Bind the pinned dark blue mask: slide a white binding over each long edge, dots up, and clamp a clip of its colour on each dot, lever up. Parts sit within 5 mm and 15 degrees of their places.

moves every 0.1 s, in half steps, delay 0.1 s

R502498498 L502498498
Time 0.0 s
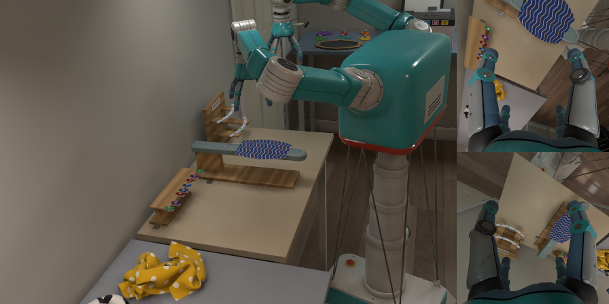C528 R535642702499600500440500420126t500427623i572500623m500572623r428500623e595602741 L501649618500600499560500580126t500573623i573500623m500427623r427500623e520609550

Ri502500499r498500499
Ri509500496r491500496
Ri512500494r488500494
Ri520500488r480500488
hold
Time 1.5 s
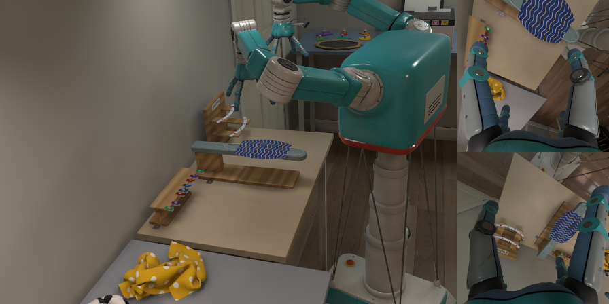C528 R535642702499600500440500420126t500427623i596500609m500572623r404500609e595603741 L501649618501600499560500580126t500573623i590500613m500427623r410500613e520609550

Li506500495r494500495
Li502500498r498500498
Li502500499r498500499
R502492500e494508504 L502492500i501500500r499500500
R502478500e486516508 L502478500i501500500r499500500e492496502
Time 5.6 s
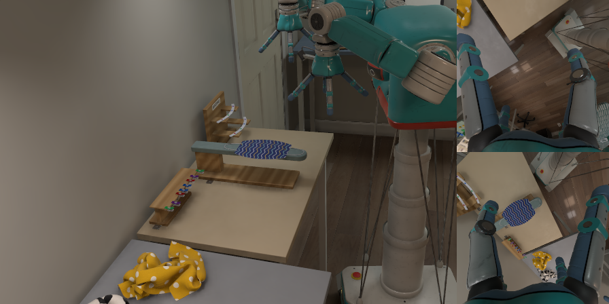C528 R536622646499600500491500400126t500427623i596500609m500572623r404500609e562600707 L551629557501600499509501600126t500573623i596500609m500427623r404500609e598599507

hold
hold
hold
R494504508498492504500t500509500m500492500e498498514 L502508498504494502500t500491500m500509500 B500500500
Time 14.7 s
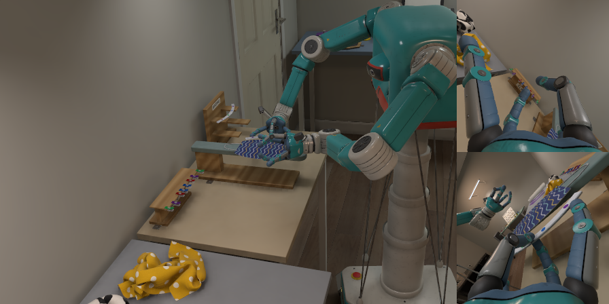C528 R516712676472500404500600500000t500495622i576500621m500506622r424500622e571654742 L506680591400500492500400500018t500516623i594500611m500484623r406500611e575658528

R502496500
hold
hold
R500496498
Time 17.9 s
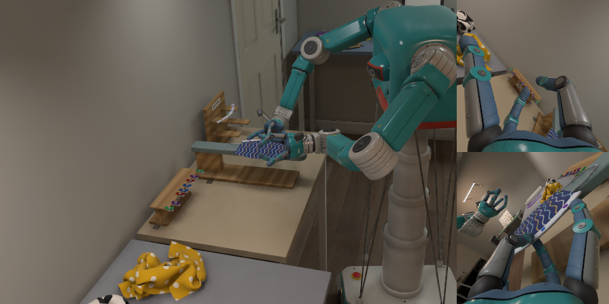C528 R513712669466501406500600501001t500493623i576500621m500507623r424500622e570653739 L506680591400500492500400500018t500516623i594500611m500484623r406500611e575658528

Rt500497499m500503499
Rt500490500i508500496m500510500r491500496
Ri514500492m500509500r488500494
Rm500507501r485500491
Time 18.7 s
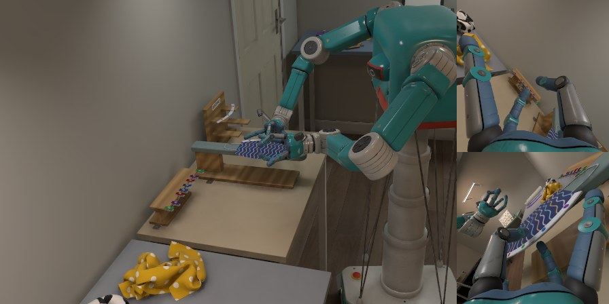C528 R513712668466501406500600501023t500481623i593500611m500518623r410500614e570653739 L506680591400500492500400500018t500516623i594500611m500484623r406500611e575658528

R510496516
R511496526t500502500m500498500r496500496
R511490536500506500500t500504499i499500501m500494498r498500498
R511480542500514500500t500501500i499500500m500499500r498500498
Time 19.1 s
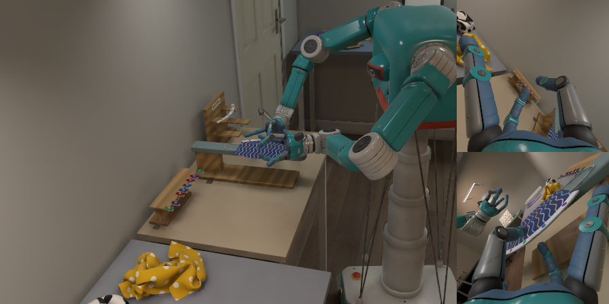C528 R515711674464501407500600501023t500482623i596500608m500518623r406500611e571652744 L506680591400500492500400500018t500516623i594500611m500484623r406500611e575658528

R509464544502528498500t500504499m500494498
R507452544502540498500t500512494i498500502m500483491r500500499
R503436542502550498500t500501500i501500499m500499500r497500497e540464583
R501428542504558496500t500506497i499500502m500491496r499500499e544470575
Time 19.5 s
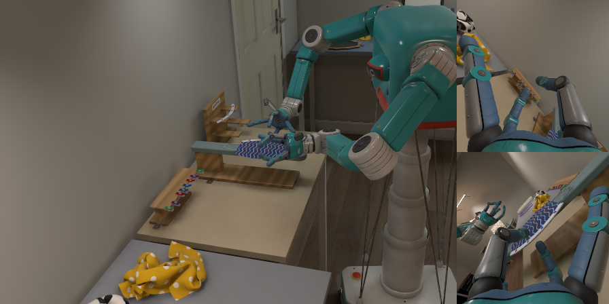C528 R515701684439502421502600502005t500489619i596500609m500508618r408500612e577644761 L506680591400500492500400500018t500516623i594500611m500484623r406500611e575658528

R499426540504560496500t500495503i500500499m500507504r496500496e539474557
R499428540504562496500t500503499i499500500m500495498r498500498e523476535
R497438536504558496500t500495503i502500498m500508504r496500496e508482514
R495452532504550496500m500506503e496486500
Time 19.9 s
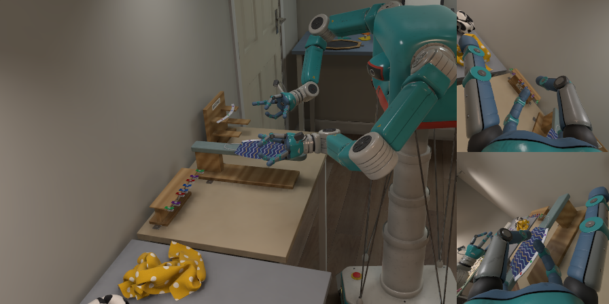C528 R514686693411506456506600502008t500488621i594500610m500509620r408500613e583638770 L506680591400500492500400500018t500516623i594500611m500484623r406500611e575658528

R495466524502536496500
R498478514502524498500
R500488506502514500500
hold
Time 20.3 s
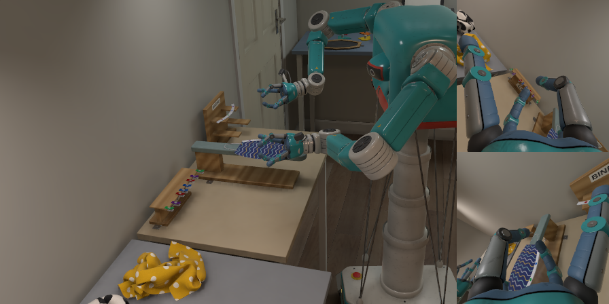C528 R514682697404509474508600503018t500484623i596500608m500515623r408500612e582637769 L506680591400500492500400500018t500516623i594500611m500484623r406500611e575658528

hold
hold
hold
R502498500
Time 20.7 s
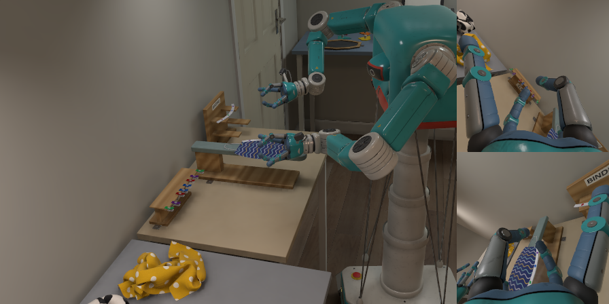C528 R513681697403509475508600503018t500484623i596500608m500516623r408500612e581637769 L506680591400500492500400500018t500516623i594500611m500484623r406500611e575658528

hold
R504498500
hold
R502498500
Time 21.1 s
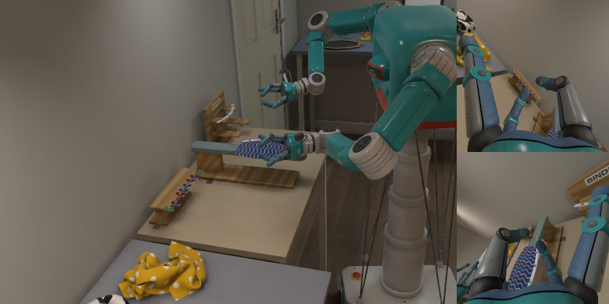C528 R514682697404509475508600503018t500484623i596500608m500516623r408500612e582637769 L506680591400500492500400500018t500516623i594500611m500484623r406500611e575658528

hold
hold
B500500496
B501500489
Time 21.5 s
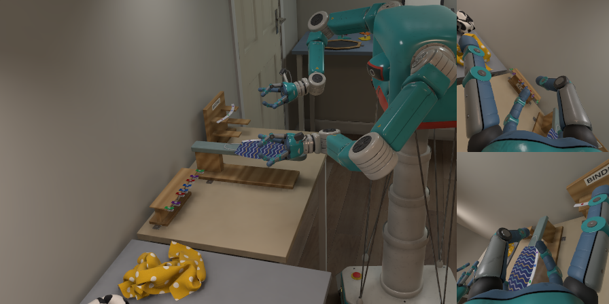C528 R514682698403509476508600503018t500484623i596500608m500516623r408500612e582637769 L506680591400500493500400500018t500516623i594500611m500484623r406500611e575658528

B503500477
B504499467
R502498502 L500496502 B505498459
L498498502 B506497452
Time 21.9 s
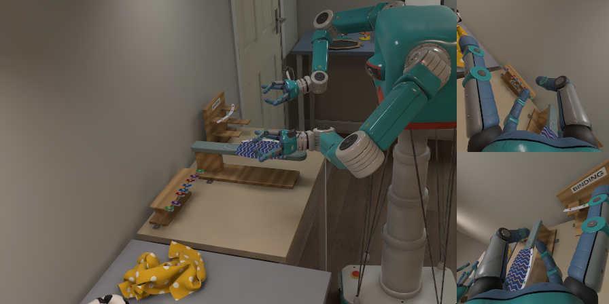C528 R518682710401509486508600502018t500484623i596500608m500516623r408500612e591637773 L499680605400500503500400500018t500516623i594500611m500484623r406500611e562658534

R500498502 B507496446
L500498502 B508494441
B509492438
R500500502 B509490437
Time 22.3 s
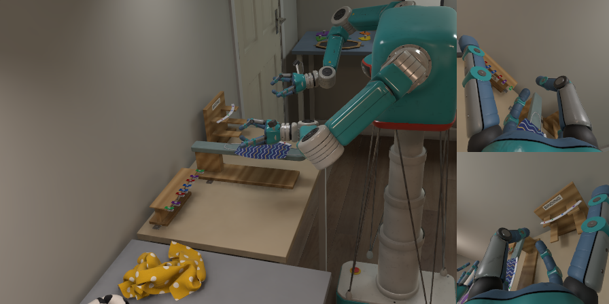C528 R528681730400509504509600500018t500484623i596500608m500516623r408500612e613637779 L490680631402500521500400500018t500516623i594500611m500484623r406500611e538658551

B509488435
B510485433
B510483433
R500498502 B510480438
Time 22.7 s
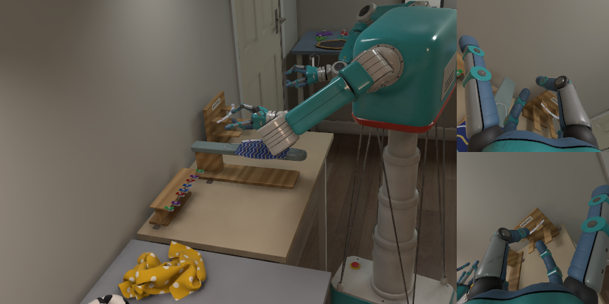C528 R549682757405509531508600498018t500484623i596500608m500516623r408500612e641637780 L485680671412500547500400500018t500516623i594500611m500484623r406500611e512658578

B511478441
B512475445
B512473451
B512471455
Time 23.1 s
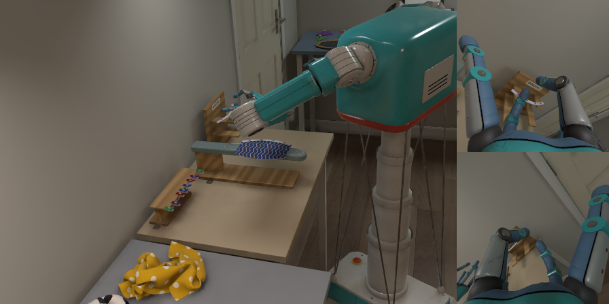C528 R569682772413509549508600496018t500484623i596500608m500516623r408500612e667637776 L489680700423500564500400500018t500516623i594500611m500484623r406500611e495658608

B512469462
B511467469
B510465476
R500498500 B508464485
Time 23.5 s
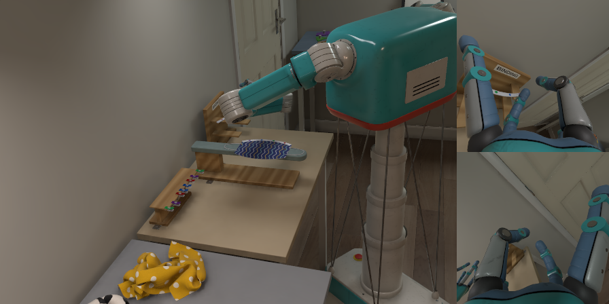C528 R586682782422509562507600495018t500484623i596500608m500516623r408500612e683637770 L495680724434500575500400500018t500516623i594500611m500484623r406500611e486658632

L500498498 B506463494
R498496496 B505462499
B503462502
L502496496
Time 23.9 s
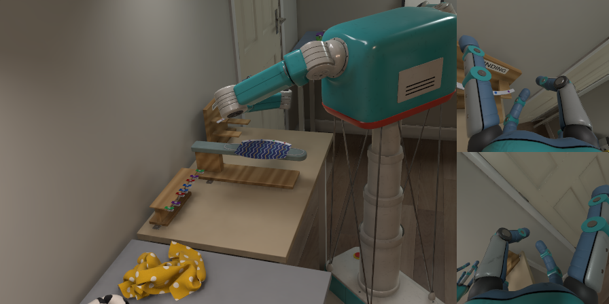C528 R588682784424509565507600495018t500484623i596500608m500516623r408500612e685637769 L496680729436500577500400500018t500516623i594500611m500484623r406500611e485658637

hold
hold
hold
hold
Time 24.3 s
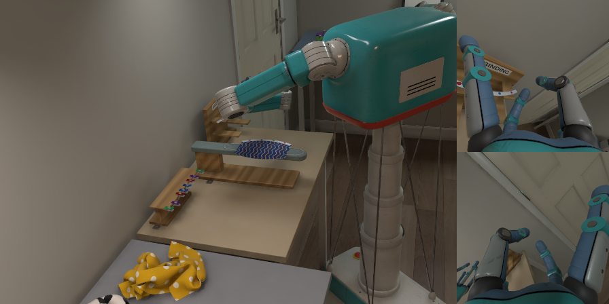C528 R587682784424509564507600495018t500484623i596500608m500516623r408500612e684637770 L496680728435500576500400500018t500516623i594500611m500484623r406500611e485658635

hold
hold
hold
L502510502500492500500 B500500500
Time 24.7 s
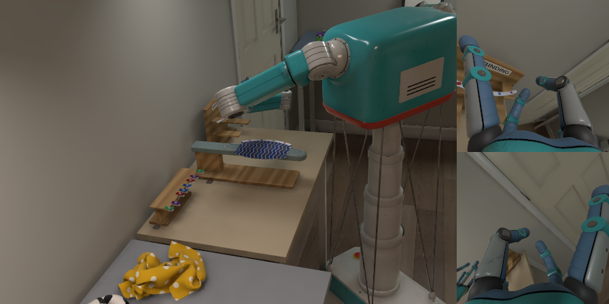C528 R587682784424509564507600495018t500484623i596500608m500516623r408500612e684637770 L496680728435500576500400500018t500516623i594500611m500484623r406500611e485658635

L502524504500484500500
L506544506500472500500
L502564510500462500500
L500580514500456500500
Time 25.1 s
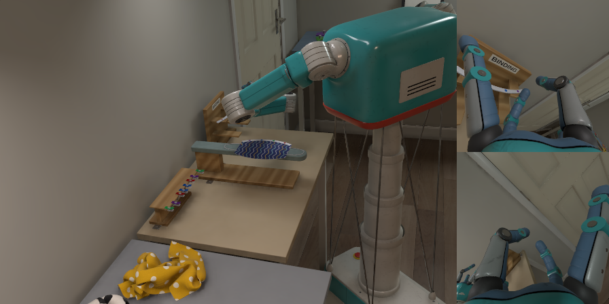C528 R587682783424509564507600495018t500484623i596500608m500516623r408500612e684637770 L495693730419500559500400500018t500516623i594500611m500484623r406500611e493668643

L496582514500454500500
R500496498 L492566514500462500500
L488548512500474500500
L484526508500486500500
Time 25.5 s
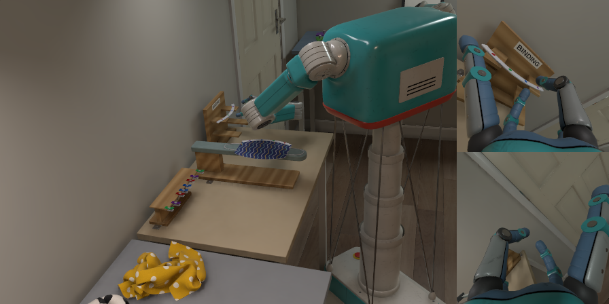C528 R587682784424509564507600495018t500484623i596500608m500516623r408500612e684637770 L493707732407500536500400500018t500516623i594500611m500484623r406500611e509679654

R500498498 L486510504
L492500502
hold
hold
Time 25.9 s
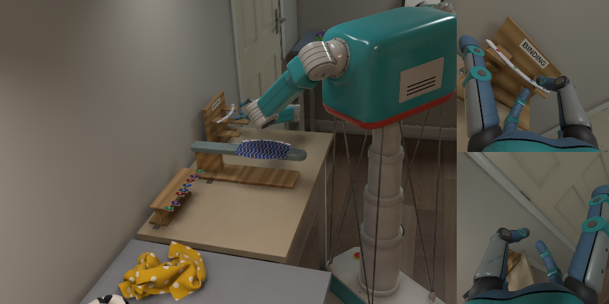C528 R587682784424509564507600495018t500484623i596500608m500516623r408500612e684637770 L491708733407500536500400500018t500516623i594500611m500484623r406500611e510679655

hold
L492502498
L480510496
L470514493
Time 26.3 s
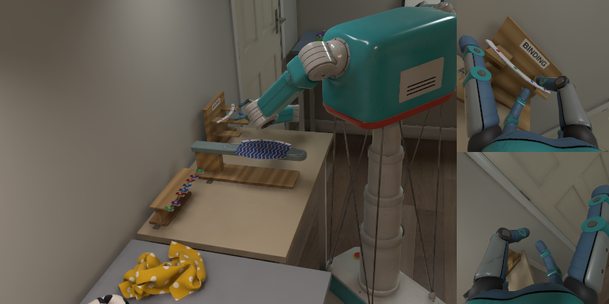C528 R587682784424509564507600495018t500484623i596500608m500516623r408500612e684637770 L488709732407500536500400500018t500516623i594500611m500484623r406500611e509679655

L464516495500498500500
L466510501
L472502505
L480498508
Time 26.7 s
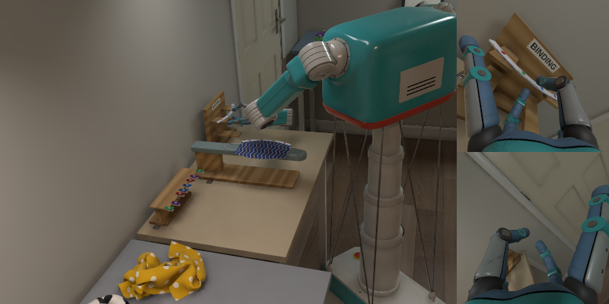C528 R587682784424509564507600495018t500484623i596500608m500516623r408500612e684637770 L481712733406500535500400500018t500516623i594500611m500484623r406500611e508678654

L486498506t500496500i503500498m500505500r497500498
Lt500495500
L498496500t500495500m500506500
Lt500495500m500506499
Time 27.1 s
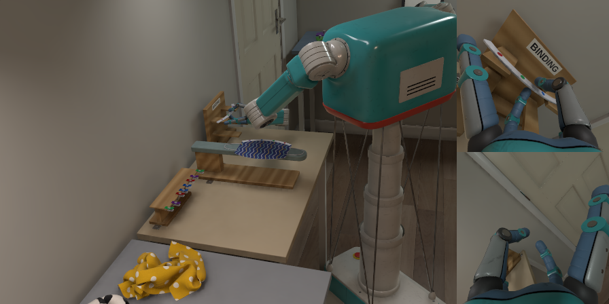C528 R587682783424509564507600495018t500484623i596500608m500516623r408500612e684637770 L479712734406500535500400500009t500511623i596500609m500489624r404500609e508678655

Lt500495500m500506500
Lt500495500m500506500
Lt500495500m500505500
Lt500496498m500508496
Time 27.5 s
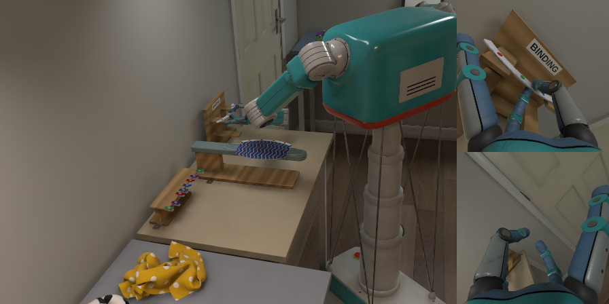C528 R587682784424509564507600495018t500484623i596500608m500516623r408500612e684637770 L479712734406500535500400500001t500507624i596500609m500492625r404500609e508678655

Lt500487491i496500503m500521485r504500503
Lt500479483i495500504m500531472r505500504
Lt500476481i495500504m500532470r505500504
Li495500504m500532471r505500504
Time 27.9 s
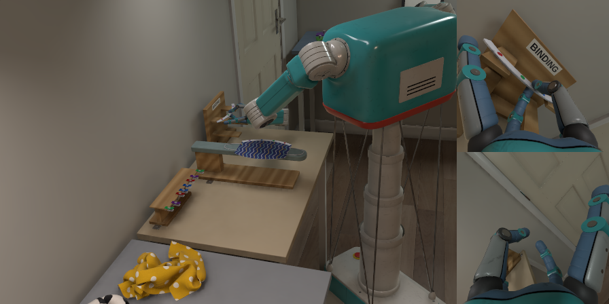C528 R587682784424509564507600495018t500484623i596500608m500516623r408500612e684637770 L479712734406500535500400500000t500506622i592500612m500495623r408500612e508678655

Li495500504r505500504
Li494500504r506500504
Li494500504r506500504
Li494500504r506500504
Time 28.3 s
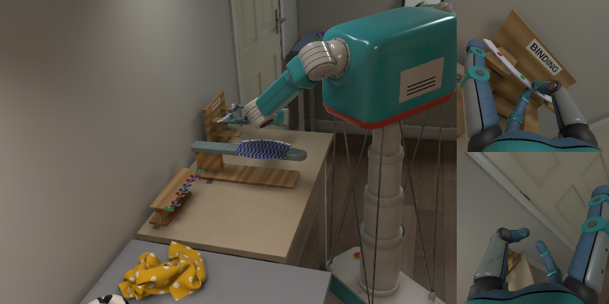C528 R587682783424509564507600495018t500484623i596500608m500516623r408500612e684637770 L479712734406500535500400500000t500506622i587500616m500495623r413500616e508678655

L502494498
L504490498i494500503r506500503
L512486494
L522484489i494500503r506500503
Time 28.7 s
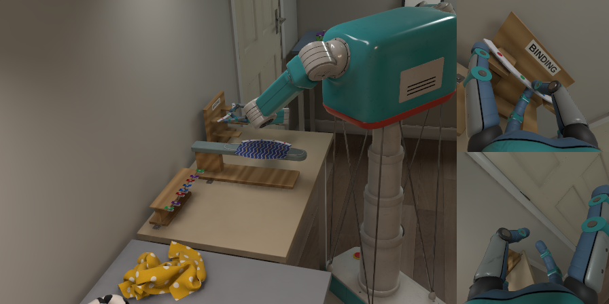C528 R587682784424509564507600495018t500484623i596500608m500516623r408500612e684637770 L481710733406500535500400500000t500506622i582500619m500495623r419500619e508678654

L534480481500504500500i494500503r506500503
L541476473500508500500e480494480
R502496498 L533464459502518500500
L519452444502528500500
